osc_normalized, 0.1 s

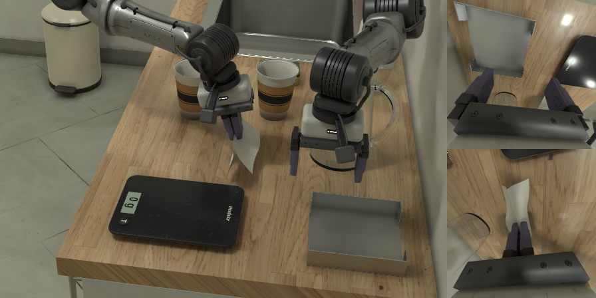R 305 35 986, -1 28 -96, 4 -96 -28, 2. L 488 204 1050, 0 0 -100, 0 -100 0, 94. Camera 1502 139 1756, -82 -9 -56, -13 99 4

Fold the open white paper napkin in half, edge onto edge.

[0.003, 0.023, -0.005, 0.193, 0.010, -0.011, 0.97, 0.000, 0.000, 0.000, 0.000, 0.000, 0.000, -1.00]
